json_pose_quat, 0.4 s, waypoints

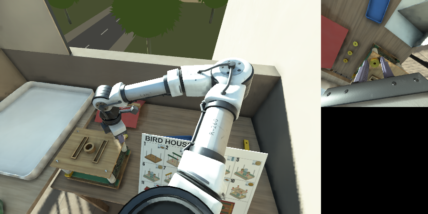R 572 210 173, 0 0 -100, -75 -66 0, 33. Base. Camera 249 7 718, 68 6 -73, 9 -100 0
{"arm": {"position": [0.572, 0.210, 0.173], "rotation": [0.001, -0.910, 0.415, -0.001], "gripper": 0.033}, "base": [0.000, 0.000, 0.000]}

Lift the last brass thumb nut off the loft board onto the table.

{"arm": {"position": [0.572, 0.209, 0.172], "rotation": [0.001, -0.876, 0.482, 0.000], "gripper": 0.016}}
